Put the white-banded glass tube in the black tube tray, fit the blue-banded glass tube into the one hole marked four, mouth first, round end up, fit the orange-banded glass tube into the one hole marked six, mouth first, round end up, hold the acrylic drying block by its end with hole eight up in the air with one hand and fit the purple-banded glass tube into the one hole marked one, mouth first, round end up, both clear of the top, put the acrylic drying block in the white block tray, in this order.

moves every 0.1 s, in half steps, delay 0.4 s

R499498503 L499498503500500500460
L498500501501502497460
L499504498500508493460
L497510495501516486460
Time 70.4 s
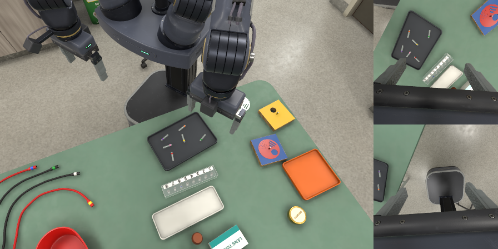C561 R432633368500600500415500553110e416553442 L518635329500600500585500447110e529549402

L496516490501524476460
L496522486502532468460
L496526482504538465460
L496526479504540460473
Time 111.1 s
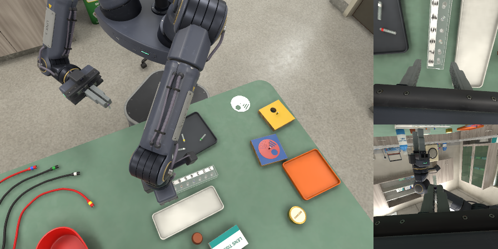C561 R447643346579500439561500579005e431579415 L488677295508600503538500407054e508582359

L499516503
L499510503
hold
hold
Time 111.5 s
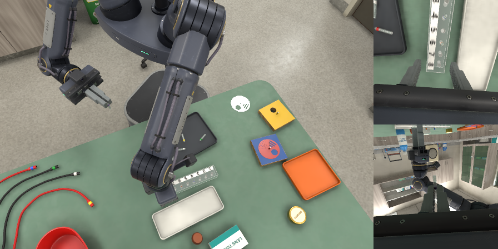C561 R447643346579500439561500579005e431579415 L488682295508600503539500408054e507585357

L499496503500500500460
L499498503500500500460
L499498503500500500460
hold
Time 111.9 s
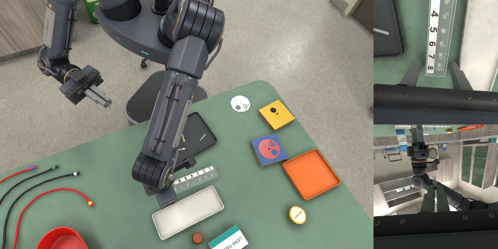C561 R447643346579500439561500579005e431579415 L488684295508600503539500408054e507586357

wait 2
L499498503500500500460
L499498503500500500490
L499498503500500500490
L499498503500500500490
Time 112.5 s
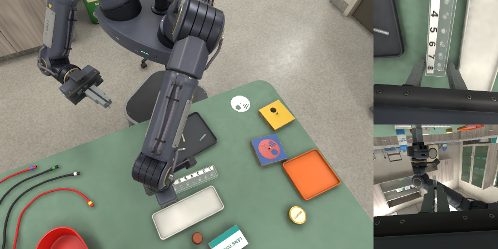C561 R447643346579500439561500579005e431579415 L488684295508600504539500408034e507586357

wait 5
L499494503
L499488503
L499478503
L499472503
L498466504499498498500
L493464504499494498500
L485468509502484499500
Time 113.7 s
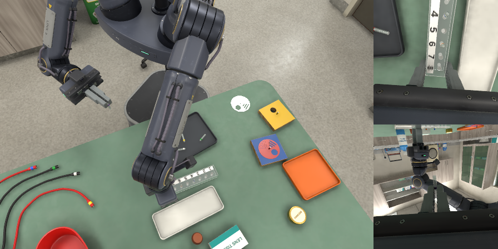C561 R447643346579500439561500579005e431579415 L488683295508600504539500408034e507585357

L478474514502474499500
L468478517499466498500
L460482520499458498500
L459482521500454500500
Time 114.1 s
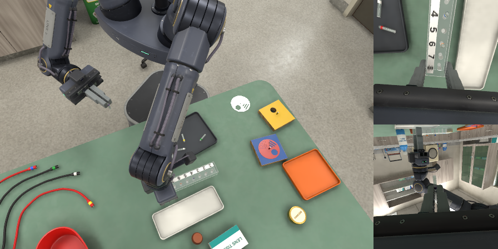C561 R447643346579500439561500579005e431579415 L487676295508600504542500409034e506582359

L458484523500454500500
L460484522502454499500
L459484521502454499500
L457484522500454500500
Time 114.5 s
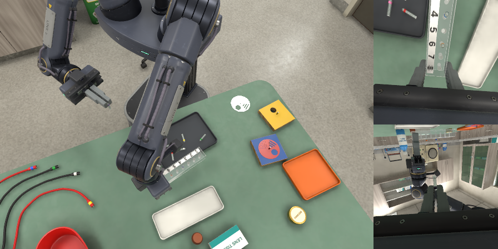C561 R447643346579500439561500579005e431579415 L479672299507600506566500425034e502579361

L458486523500454500500
L459484521500454500500
L459484521500454500500e483494506
R499500503 L457484522502454499500e484496508
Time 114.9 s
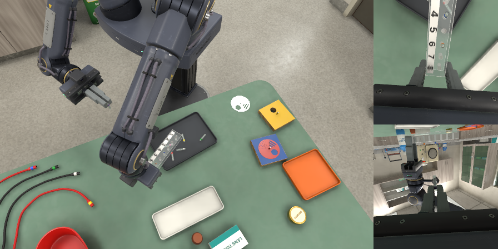C561 R447643346579500439561500579005e431579415 L470669303504600508588500453034e497576363

R501502502 L459484521502454499500
R501508502500502500500 L460486520500458500500
R499514503 L468486517500464500500
R499518503 L478488514500474500500
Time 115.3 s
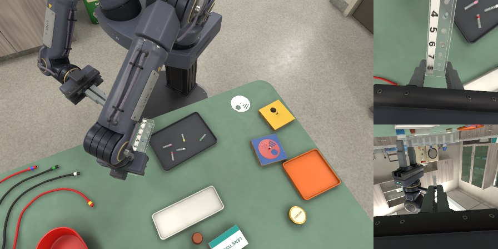C561 R447643346579500439561500579005e431579415 L461667307501600509599500486034e493574365

R499518503 L486492508500486500500
R499518503 L491496505500494500500
R499516503
R499510503
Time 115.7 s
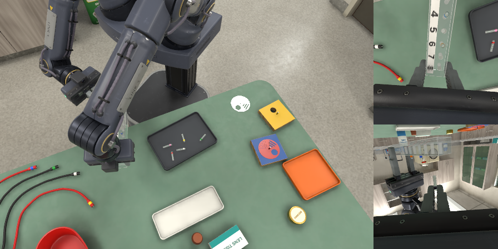C561 R447646346579500439561500579005e431581414 L454664310499600509599500517034e489572368

R499506503
hold
hold
hold
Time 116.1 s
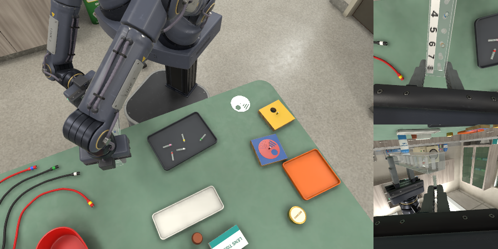C561 R447650346579500439561500579005e431584412 L452664311498600508598500521034e489572368

hold
R500500504
R500504504
R500506504499500498500
R500506504
R500504504
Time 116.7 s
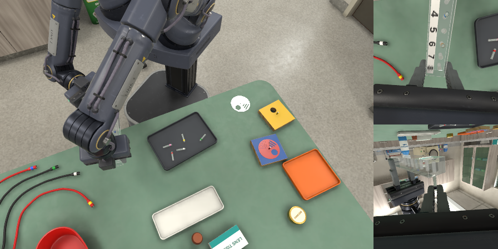C561 R447650346579500439561500579005e431584412 L452664311498600508598500521034e489572368

R499504503
R499506503 L500496504503498501500
R499508503 L500496504503498501500
R499508503
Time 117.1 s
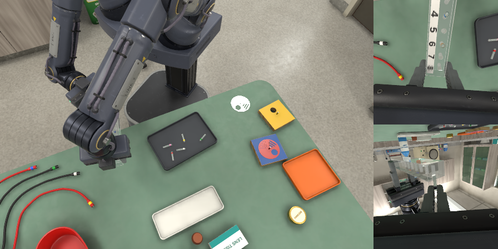C561 R447652346579499438562500579005e430586411 L452664311498600508598500521034e489572368

R499508503
R499508503
R499508503
R499506503 L499496503
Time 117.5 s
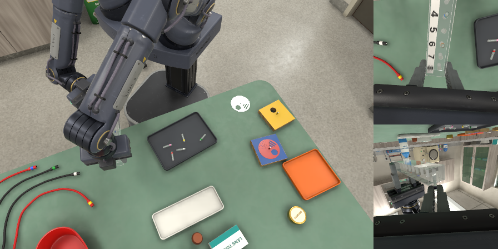C561 R447654346579499439561500579005e430587410 L453664311498600509598500521034e489572368

R499504503
hold
hold
hold
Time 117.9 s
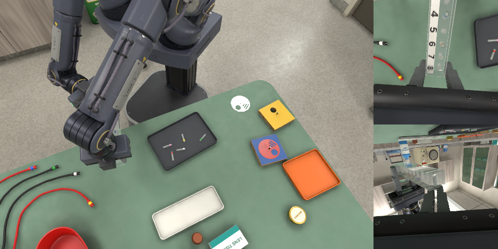C561 R447656346579499439562500579005e430589410 L452664311498600509598500521034e489572368

R500498504500500500512
hold
hold
R499498503
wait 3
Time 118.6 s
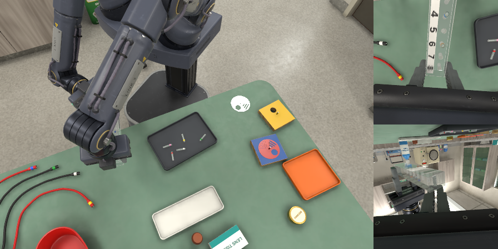C561 R447656346579499438562500579007e430589409 L452664311498600509598500521034e489572368

hold
R499494503
R499486503
R500476504
R500468507 L504498502500498500500
R497462518 L513498499500490500500
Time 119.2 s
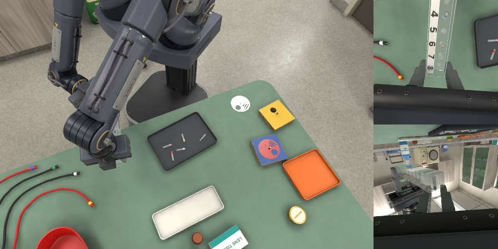C561 R447656346579499438562500579017e430589410 L452664311498600509598500521034e489572368

R495460534 L525500494500480500500
R491462555 L537502491500470500500
R489466570e504462526 L548504487500462500500
R490470575e503466524 L556504484501458502500
